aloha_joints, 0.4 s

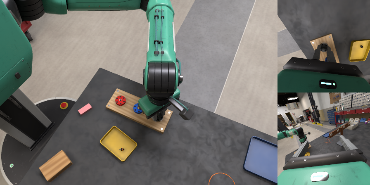R joints 39 40 -9 110 -82 60 -24, 624 -208 282, 46 88 -10, 88 -47 -6, 110. L joints 70 48 -70 112 80 -99 -143, 539 227 38, 0 0 -100, -40 -92 0, 22. Torso joints 520. Camera 671 -44 701, -30 40 -87, 84 54 -4
[1.229, 0.840, -1.225, 1.947, 1.389, -1.729, -2.501, 0.20, 0.678, 0.691, -0.159, 1.917, -1.440, 1.041, -0.415, 1.00, 0.520]

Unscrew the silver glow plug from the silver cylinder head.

[1.215, 0.833, -1.207, 1.946, 1.382, -1.740, -2.219, 0.00, 0.678, 0.691, -0.159, 1.917, -1.439, 1.041, -0.416, 1.00, 0.520]
